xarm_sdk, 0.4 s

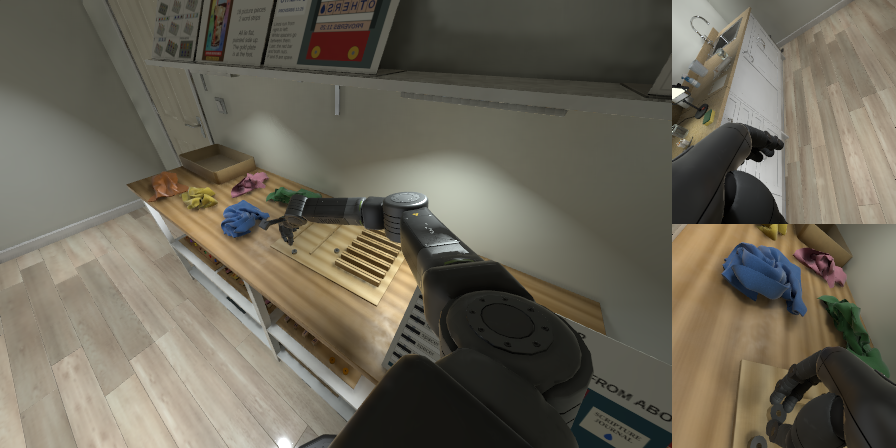R 623 -351 53, 0 0 -100, 98 -20 0, 13, tips 15 32 124, 24 60 125, 7 60 125, -9 41 57, -21 40 52. L 278 382 343, 0 0 -100, -87 -50 0, 96, tips 15 12 123, 21 -106 124, 4 -106 125, -13 -107 122, -28 -104 102. Base. Head -43 39. Camera 56 -57 621, 57 -54 -62, -68 -73 0
right.set_servo_cartesian([622.9, -351.0, 53.2, 179.7, 0.1, 78.2])
right.set_gripper_position(113)
right.move_thumb(15.1, 32.0, 124.4)
right.move_index(23.8, 59.6, 125.3)
right.move_middle(6.6, 60.0, 125.2)
right.move_ring(-9.5, 41.2, 57.1)
right.move_little(-21.0, 39.8, 52.1)
left.set_servo_cartesian([277.5, 382.3, 342.9, 180.0, 0.0, -60.0])
left.set_gripper_position(850)
left.move_thumb(15.1, 12.0, 123.1)
left.move_index(21.1, -105.7, 124.2)
left.move_middle(4.0, -106.2, 125.3)
left.move_ring(-12.5, -106.9, 121.5)
left.move_little(-28.1, -104.4, 102.2)
base.move(0.0, 0.0, 0.0)
head.move(-43.2, 38.5)

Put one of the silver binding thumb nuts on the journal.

right.set_servo_cartesian([542.6, -396.1, 66.2, 180.2, -0.2, 95.6])
right.set_gripper_position(2)
right.move_thumb(15.7, 41.8, 121.8)
right.move_index(22.8, 54.2, 123.6)
right.move_middle(6.3, 55.8, 123.4)
right.move_ring(-10.5, 42.0, 56.4)
right.move_little(-21.0, 40.8, 51.3)
left.set_servo_cartesian([276.1, 381.0, 343.7, 180.0, 0.0, -59.9])
base.move(-0.1, 0.0, 0.0)
head.move(-43.0, 38.5)
